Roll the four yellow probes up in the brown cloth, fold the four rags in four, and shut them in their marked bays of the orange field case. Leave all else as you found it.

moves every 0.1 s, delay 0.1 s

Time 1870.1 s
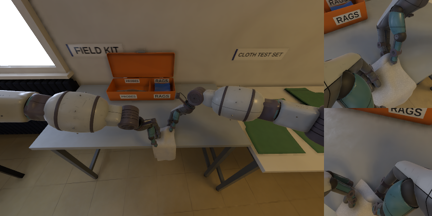C545 R512645351465569437478560577000t521549652i530568654m506569653e631571300 L491648335530589465484469406044t522475653i530409654m506411654e365551303 E500545

R500500510 L499502511m500496502
R500500513 L499502513m500495502
R500500515 L498502515
R500501516 L498502516m500494502
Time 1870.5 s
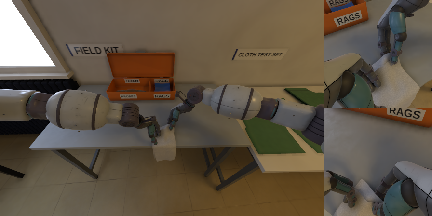C545 R512645355464569436478560577000t521549652i530568654m506569653e629571301 L491648339530589465484469406044t522475653i530409654m506411654e366550304 E500545

R500501515 L498502516e506496505
R500501515 L498502516
R500500515 L499502516m499493502
R500500516 L499503517
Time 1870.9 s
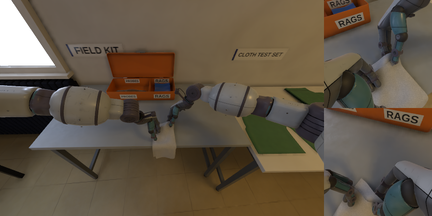C545 R512645362464568436478560577000t521549652i530568654m506569653e626572304 L490648346530589465484469406044t522475653i530409654m507411654e367549306 E500545

R500500516501501500500e493497507 L498503517
R500500516 L498503517m499492502
R500500515m500494498 L498503516
R500501515 L498503516
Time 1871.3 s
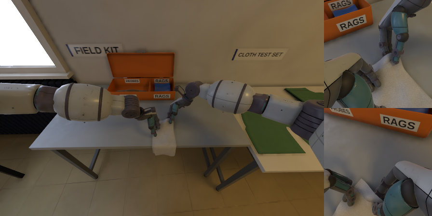C545 R512645367464569437478559577000t521549652i530568654m506569653e624571306 L490648352530589465484469406044t522475653i530409654m506411654e369548307 E500545

R500501516 L498503516m499492502e506497505
R500500516 L498503516m499492502
R500500515 L498503516
R500501513 L498504514m499492502
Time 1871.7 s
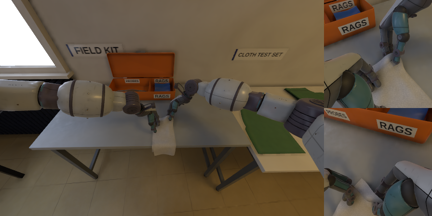C545 R512645373464569437478560577000t521549652i530568654m505568654e620572308 L490648359530589466484469406045t522475653i530409654m506410654e371547309 E500545

R500501511 L498504512
R500501509 L498504509
R500501506 L499504506m499491502
R500500504 L499504503
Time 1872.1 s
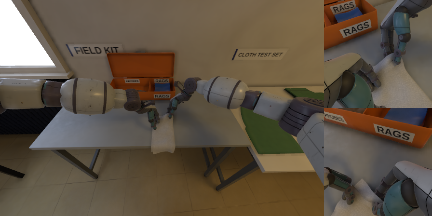C545 R512645378464569437478559577000t521549652i530568654m505568654e617573310 L489648364530589466484469406045t522475653i530409654m506410654e372547310 E500545

hold
hold
hold
Lm499492503
